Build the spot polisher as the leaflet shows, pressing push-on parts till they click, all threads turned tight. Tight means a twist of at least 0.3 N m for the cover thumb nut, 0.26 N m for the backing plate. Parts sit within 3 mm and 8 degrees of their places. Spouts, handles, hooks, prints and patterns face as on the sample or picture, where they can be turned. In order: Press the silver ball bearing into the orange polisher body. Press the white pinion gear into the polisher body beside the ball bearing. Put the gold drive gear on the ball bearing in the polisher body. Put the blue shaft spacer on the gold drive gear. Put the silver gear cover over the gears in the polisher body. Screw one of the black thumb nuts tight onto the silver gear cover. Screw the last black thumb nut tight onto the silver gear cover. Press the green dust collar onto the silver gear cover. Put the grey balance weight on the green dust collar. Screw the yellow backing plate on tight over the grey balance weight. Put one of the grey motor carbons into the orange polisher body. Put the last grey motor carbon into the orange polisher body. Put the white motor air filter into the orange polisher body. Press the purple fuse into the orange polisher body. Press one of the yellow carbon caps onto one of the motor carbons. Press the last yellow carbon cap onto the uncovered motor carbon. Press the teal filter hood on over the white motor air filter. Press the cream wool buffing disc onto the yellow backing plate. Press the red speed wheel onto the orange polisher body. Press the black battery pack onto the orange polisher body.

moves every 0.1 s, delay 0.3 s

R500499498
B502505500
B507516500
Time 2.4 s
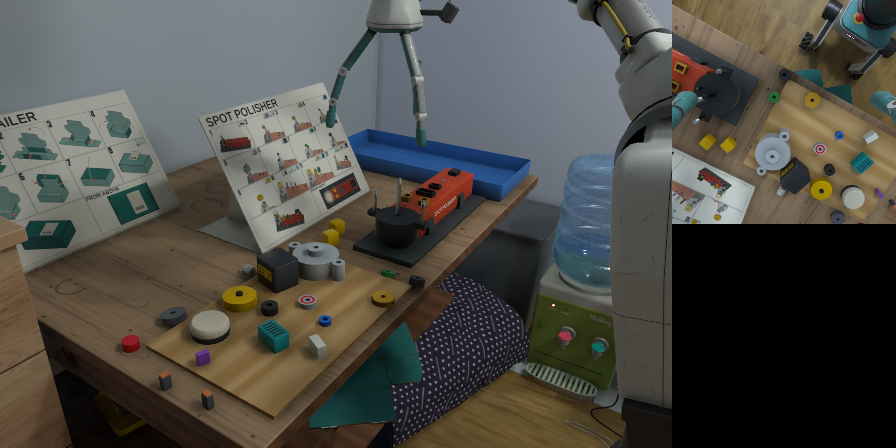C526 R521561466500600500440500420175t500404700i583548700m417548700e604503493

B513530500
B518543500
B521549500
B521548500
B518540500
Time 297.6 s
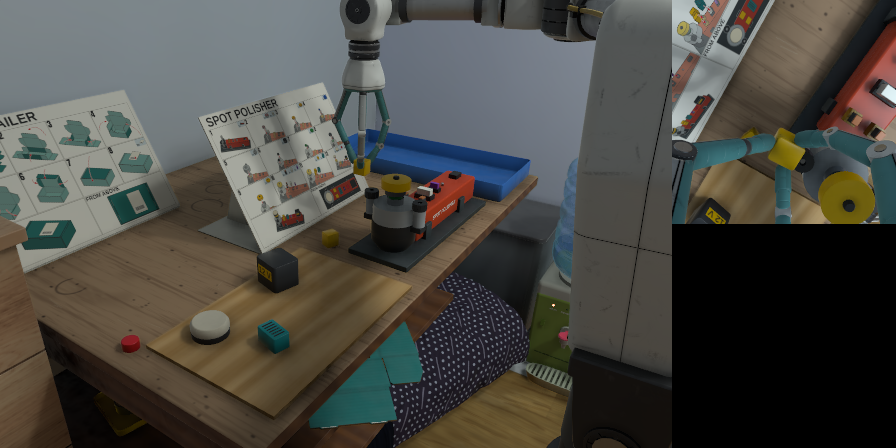C526 R514593516500600500580500440024t500484699i517509700m482509700e596517483

R527486495500541499500i489495497m511497497
R529487495500541500500t500505498i488495496
R531488494500541500500t500504499i490496497m510496497
R533491494500542500500t500503499i491497497m509497497
R534495494500542500500t500502500m508497498
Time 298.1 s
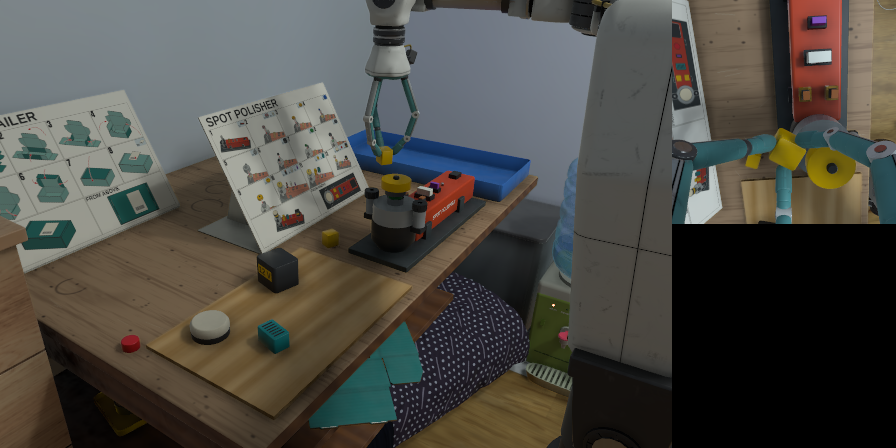C526 R527586514500600500524500403023t500485698i516509700m483510700e610515481

R535505495500542500500
R533517495499540499500
R525533496499534499500
R514543497500526499500
R506543497500516500500
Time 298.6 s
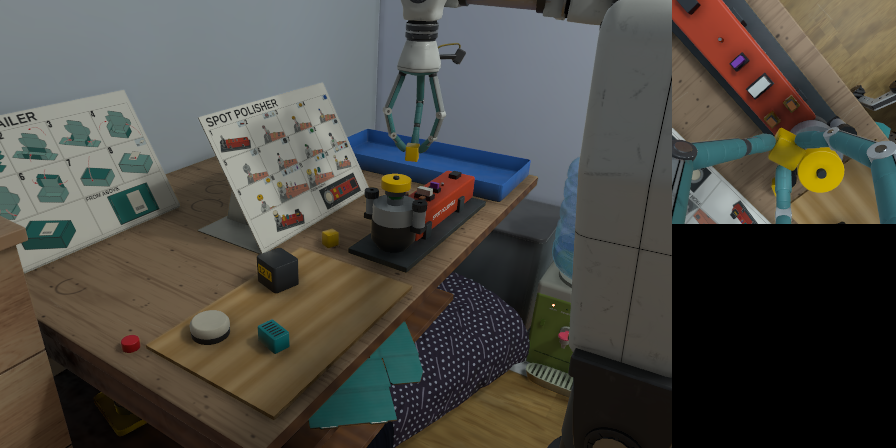C526 R540586513500600500467500406024t500484699i516509700m482510700e621516478

R502535498e501503500
R501520498
R500508499
hold
hold
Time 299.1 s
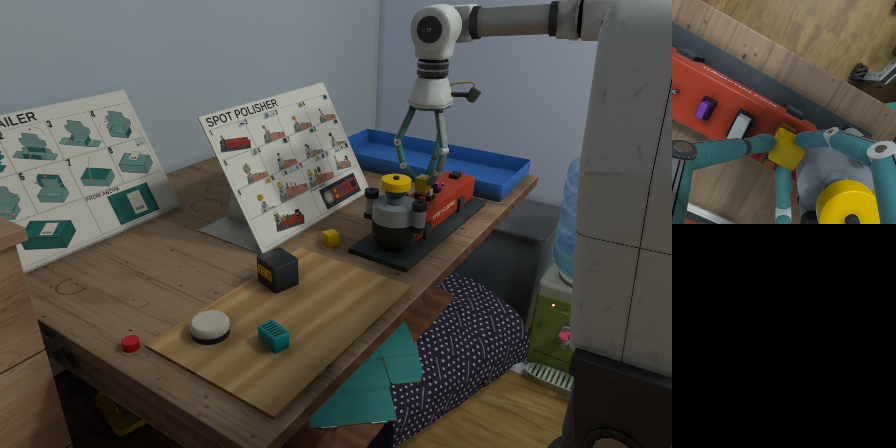C526 R545603512500600499440500420024t500484699i516509700m482510700e626519476

hold
R500500498501499500500
R500503498
R500505498500499500500
R500505498
R500505498m509498498
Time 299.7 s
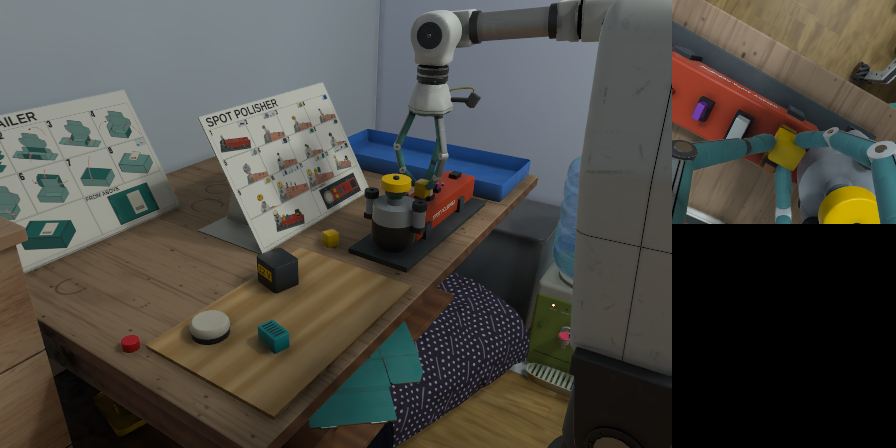C526 R545605512500600500440500420024t500484699i516509700m482510700e626519476

R500505498
R500505498
R500505499
R500504499
R500504499
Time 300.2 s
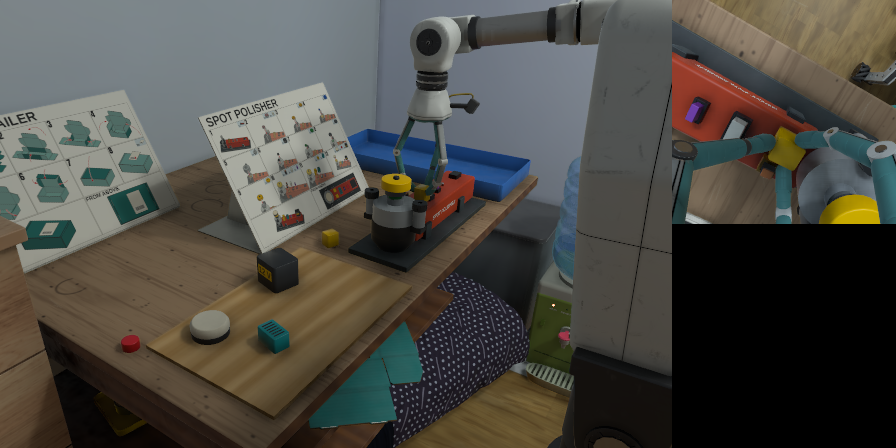C526 R545607512500600500441500419024t500484699i516509700m482510700e626520476

R500502498
hold
hold
hold
R500501498t500506498i487495496m514496496
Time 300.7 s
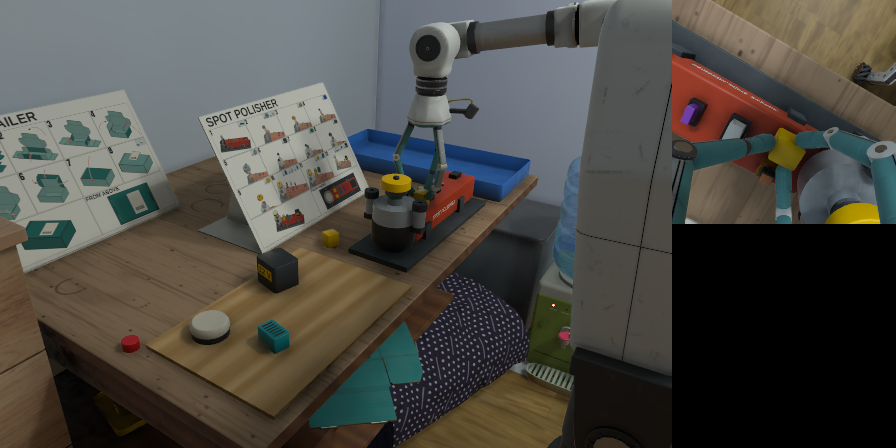C526 R545610512500600500441500419024t500484699i516509700m482510700e625520476

R500503498t500507497m515495495
R501505498t500507498i486495496
R501504499t500505499i489496497m511496497
Rt500501500i496499499m503499499
R500499498t500499500i501500500m499500500
R500498498t500499500i501501500m499501500
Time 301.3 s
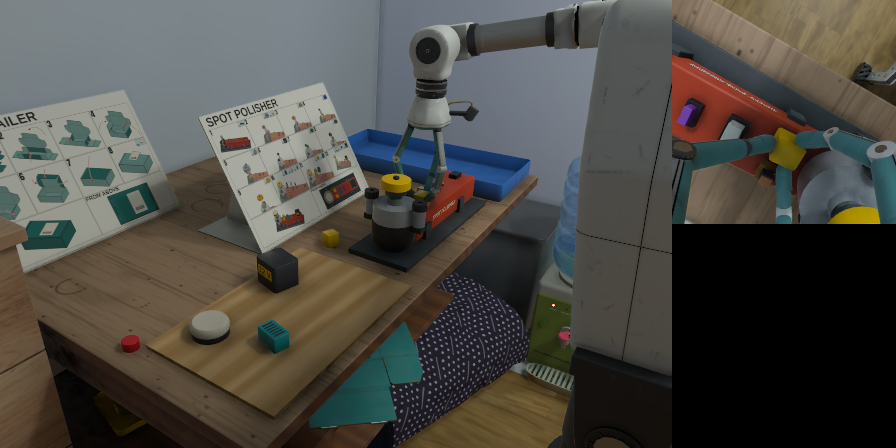C526 R545611512500600500441500419023t500486698i516509700m483510700e625520476

R499495498t500498500i502501500m499501500
R499489498t500498500i502502500m498502500
R498483497t500494500i504503500m496503500
R499485497t500494501m497502500
R500490498t500495501m499501500
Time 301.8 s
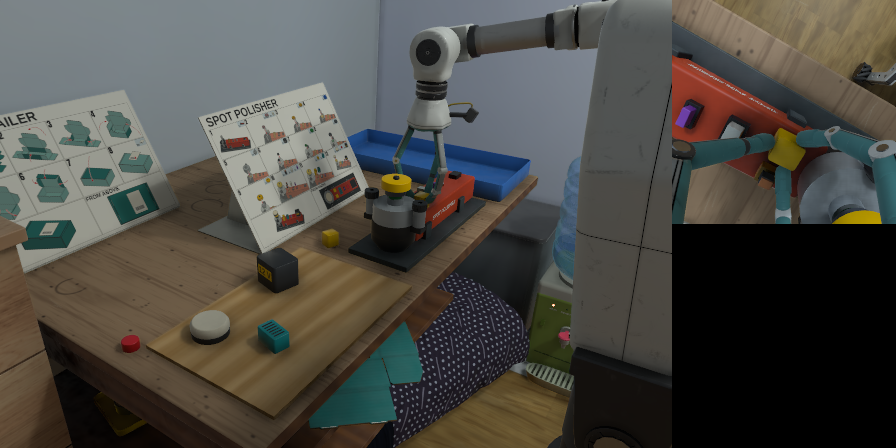C526 R545611512500600500441500419027t500483699i518510700m481510700e625520476

hold
R500497499
hold
Rt500506500i495497500m505497500
hold
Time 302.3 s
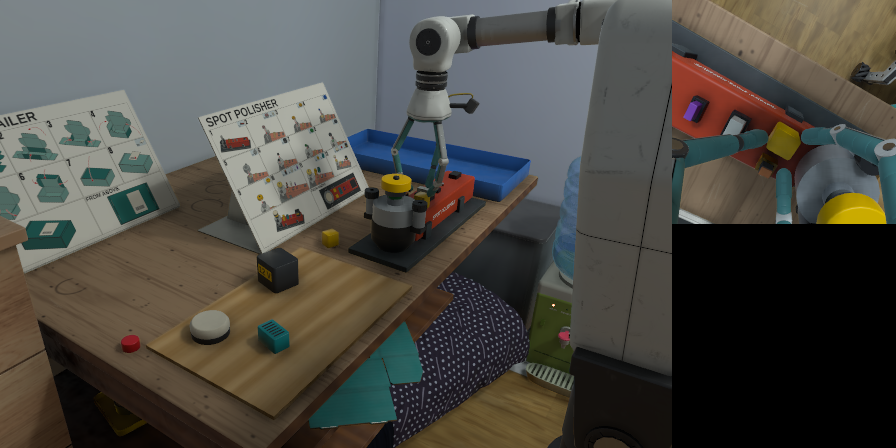C526 R545607511500600500441500419038t500476700i522513700m478513700e626520476

Rt500506500i495497500m505497500
Rt500506500i495497500m505497500
Rt500506500i495497500m505497500
Rt500506500i495497500m505497500
Rt500506500i495497500m505497500
Rt500506500i495497500m505497500
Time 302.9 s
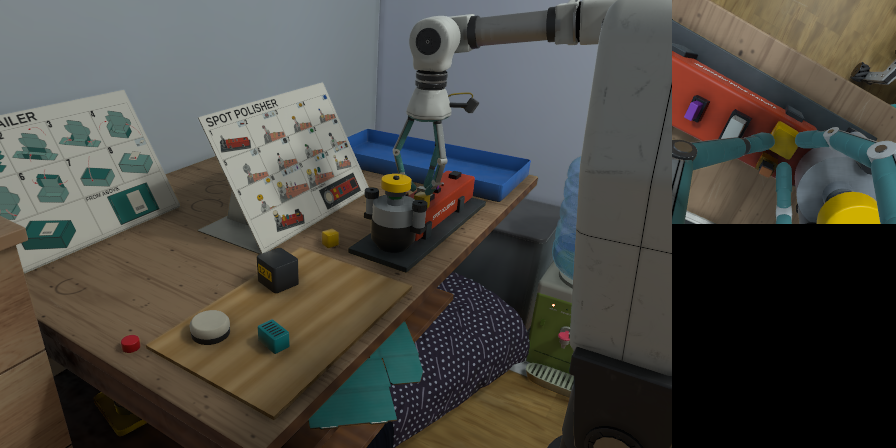C526 R545607511500600500441500419022t500484700i516509700m484509700e626520476

Rt500506500i495497500m505497500
Rt500505500i494497500m505497500
R500501498i495497500m505497500
R500506498t500505498i495497498m505497498
R500510498t500507498i493495497m507496497
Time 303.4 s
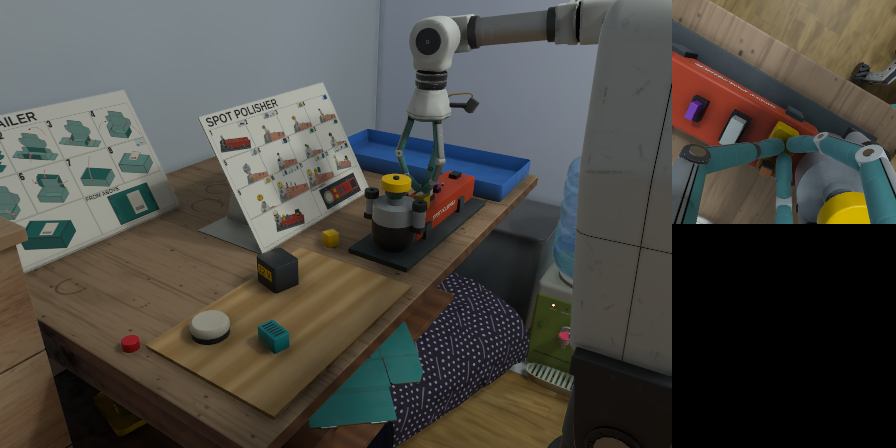C526 R545607511500600500441500419003t500494700i508504700m492504700e626520476

R500512499t500506498
R501513499t500506498i493495497m507496497
R501518499t500510496i488493495m512493495
R501519499t500515494i482490492m517490492
hold
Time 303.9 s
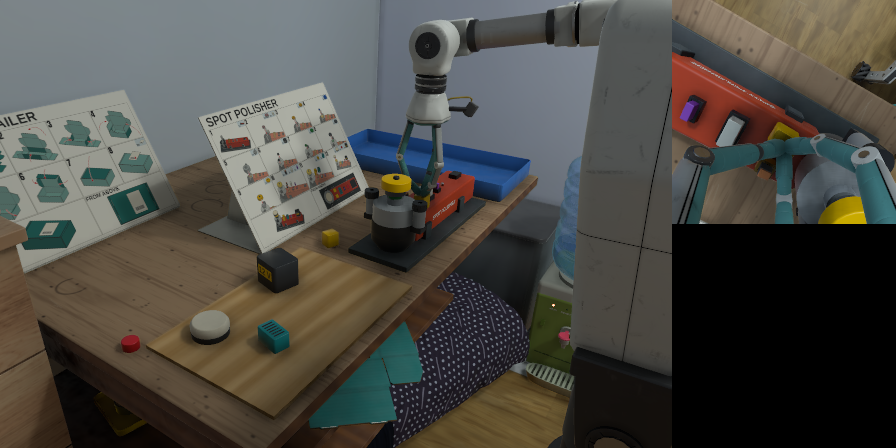C526 R545609511500600500441500419000t500496700i505503700m495503700e625520476

hold
hold
R501511499t500512496i485491494m515491494
R501504499t500505498i493496497m507496497
R501501499t500496500i502501500m498501500
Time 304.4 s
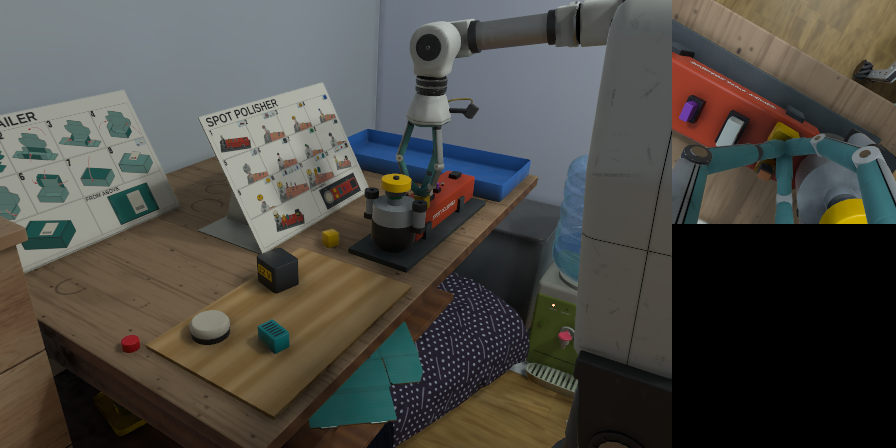C526 R545609511499600501441500420000t500496699i505503699m495503699e625520477

R501496499t500493501i505502501m495502501
R501484498t500494501i504502501
R500470498t500496501i503502501m496502501
R497455497501502500500t500499500m499501500
R491447496500504500500t500498500i503502500m498502500
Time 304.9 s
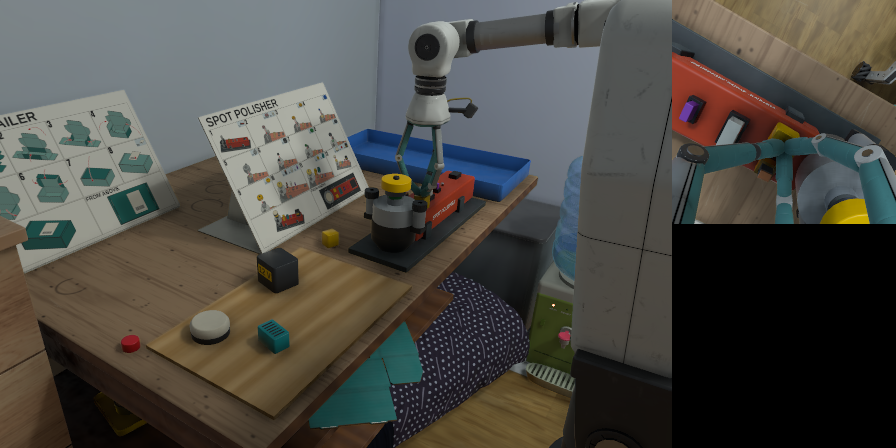C526 R545609512500600500441500419002t500493699i506504699m494504699e625520477

R477449495500506500500t500492500i507504500m493504500e483488507
R464458493500508500500t500487500i511506500m489506500
R452477492500509499500t500486500i512507500m488507500
R445494491500510499500
R443510491500510500500
